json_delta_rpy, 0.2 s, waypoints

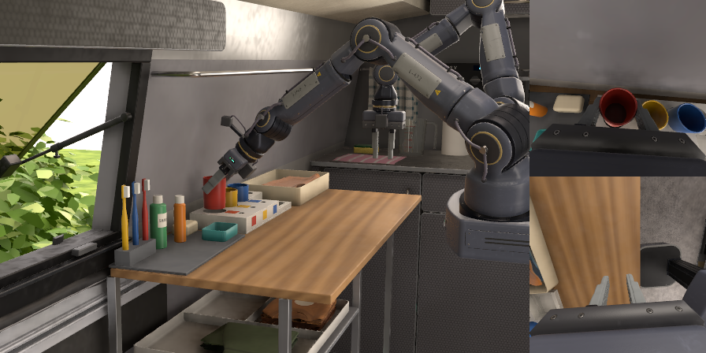R 392 -284 982, 0 0 -100, -100 0 0, 30. L 736 93 931, 70 -1 -71, 0 -100 1, 56. Base. Camera 5 1689 1239, 35 -92 -16, -94 -35 0

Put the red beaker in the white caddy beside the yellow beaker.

{"right": {"position": {"x": 0.0, "y": 0.6, "z": 0.3}, "rotation": {"roll": 0.2, "pitch": -0.3, "yaw": 0.0}}, "left": {"position": {"x": -0.3, "y": -1.2, "z": -8.9}, "rotation": {"roll": 0.7, "pitch": -0.3, "yaw": 0.5}, "grip": 0.48}, "base": {"forward": -0.3, "left": 0.3, "turn_left": 0.0}}
